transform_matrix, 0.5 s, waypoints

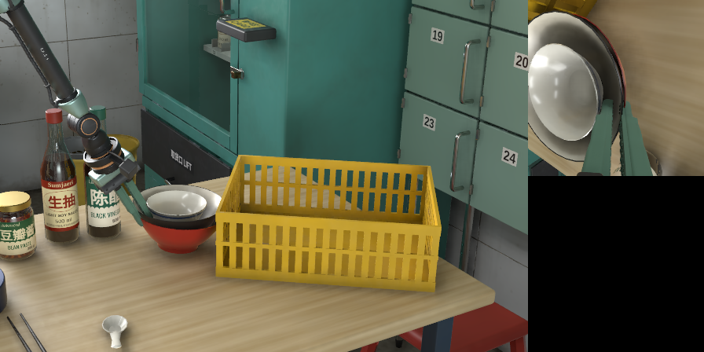R 363 23 81, 47 3 -88, -88 -6 -47, 7. Camera -228 -1397 782, 48 79 -37, 86 -51 2
matrix: 0.068 -0.882 0.466 0.363 -0.998 -0.061 0.030 0.023 0.002 -0.466 -0.885 0.081; gripper: 0.007

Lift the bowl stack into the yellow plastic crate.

matrix: 0.086 -0.840 0.535 0.384 -0.996 -0.072 0.047 0.031 -0.001 -0.537 -0.844 0.175; gripper: 0.000
